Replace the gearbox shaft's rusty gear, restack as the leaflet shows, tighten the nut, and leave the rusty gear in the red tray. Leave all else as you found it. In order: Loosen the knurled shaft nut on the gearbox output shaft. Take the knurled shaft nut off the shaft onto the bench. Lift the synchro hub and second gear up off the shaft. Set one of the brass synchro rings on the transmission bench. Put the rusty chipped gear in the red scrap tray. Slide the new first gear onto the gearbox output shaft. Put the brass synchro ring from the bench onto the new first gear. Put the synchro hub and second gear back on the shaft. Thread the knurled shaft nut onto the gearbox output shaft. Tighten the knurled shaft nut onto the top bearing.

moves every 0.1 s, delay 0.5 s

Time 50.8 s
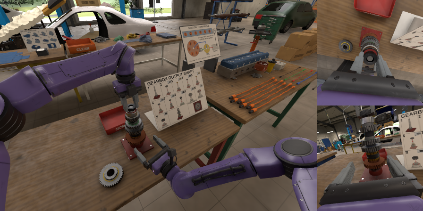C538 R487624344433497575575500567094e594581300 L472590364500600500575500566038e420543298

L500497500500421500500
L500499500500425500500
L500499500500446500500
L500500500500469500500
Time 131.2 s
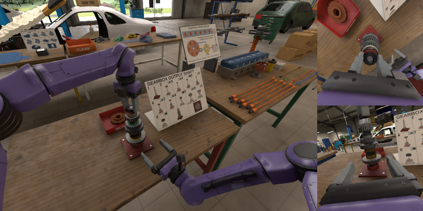C538 R494626340433497574575500567093e600580297 L472592364500600500587500450039e421541297

L500500500500578500500
L500500500500578500500
L500500500500578500500
L500500500500575500500
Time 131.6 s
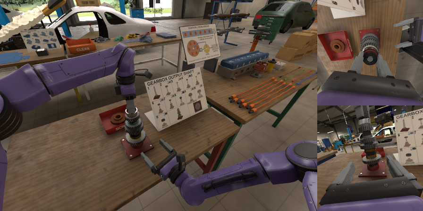C538 R494626340433497574575500567093e600580297 L472592364500600500516500401039e421541297

L500500500500554500500
L500500500500530500500
hold
L500499500500503500500
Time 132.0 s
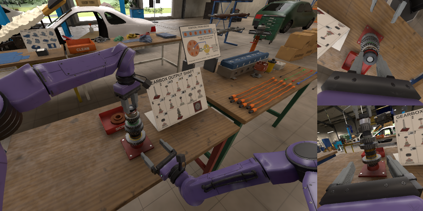C538 R494626339433497574575500567093e600580297 L472592363500600500434500424039e421541297

hold
hold
hold
hold
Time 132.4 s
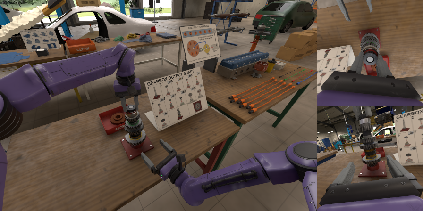C538 R494626339433497574575500567093e600580297 L472592363500600500402500482039e421541297

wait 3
L500499500500476500511
L500499500500451500500
L500499500500431500500
L500500500500424500500
L500500500500422500500
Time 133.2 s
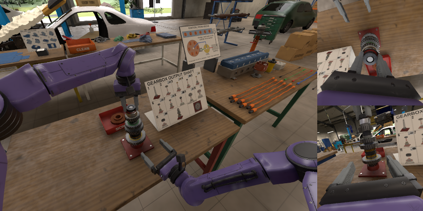C538 R494626339433497574575500567093e600580297 L472592363500600500401500484039e421541297

L500500500500422500500
L500500500500422500500
L500500500500422500500
L500500500500422500500e500498498
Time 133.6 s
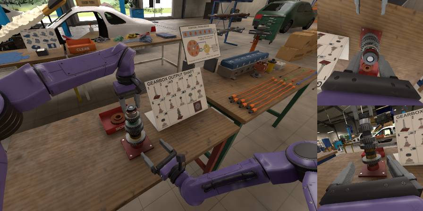C538 R494626339433497574575500567093e600580297 L472591364500600500422500438050e421541297

L500500499500421500500
L500500499500421500500
L500499500500422500500
L500500500500422500500
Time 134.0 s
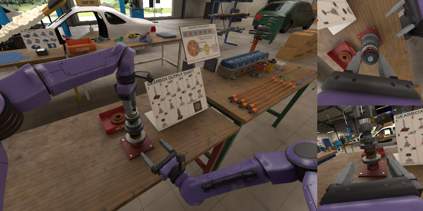C538 R494626339433497574575500567093e600580297 L472591364500600500498500400050e421541297

L500500500500422500500
L500500500500422500500
L500500500500422500500
L500500500500422500500
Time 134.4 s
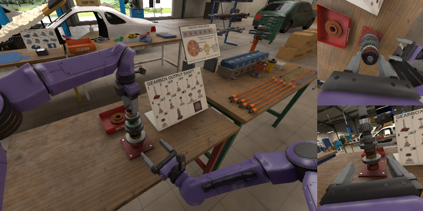C538 R494626339433497574575500567093e600580297 L472591363500600500576500436050e421540297

L500500500500422500500
L500500500500421500500
L500499500500421500500
L500500500499422500500
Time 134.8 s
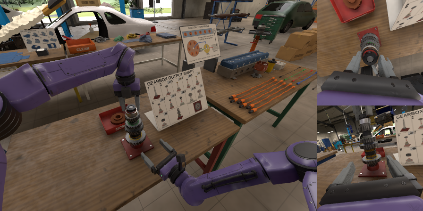C538 R494626339433497574575500567093e600580297 L472591364501600500598499518050e421540297

L500500500499422500500
L500500500499422500500
L500500499500422500500
L500500499500422500500
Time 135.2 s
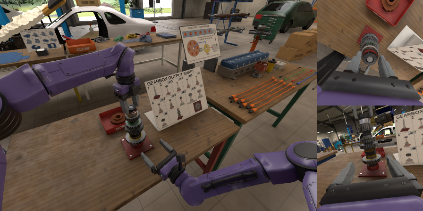C538 R494626339433497574575500567093e600580297 L472591364500600501549499587050e421541297

L500500499500426500500e501498499
L500500500500446500500
L500500500500470500500
hold
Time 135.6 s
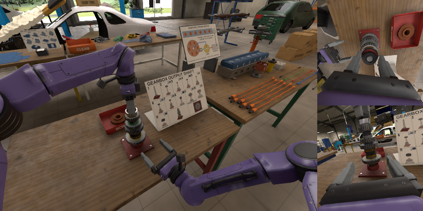C538 R494626339433497574575500567093e600580297 L472591364500600500464500593050e421541297

L500499500500497500500
hold
hold
L500500500500525500460
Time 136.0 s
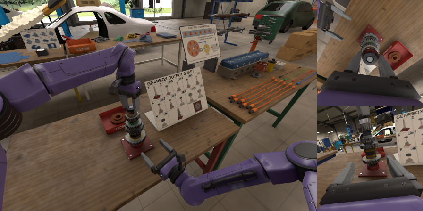C538 R494626339433497574575500567093e600580297 L472591364500600500410500543050e421540297

L500500500500549500460
L500500500500569500460
L499500500500576500490
L499500500500578500490
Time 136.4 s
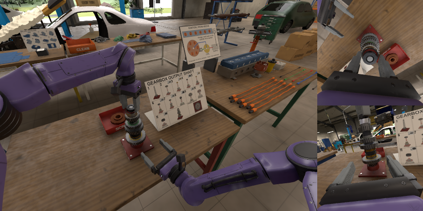C538 R494626339433497574575500567093e600580297 L472591364500600500407500538050e421540297

L499500500500579500490
L499500500500578500500
L499500500500578500500
L499500501500578500500
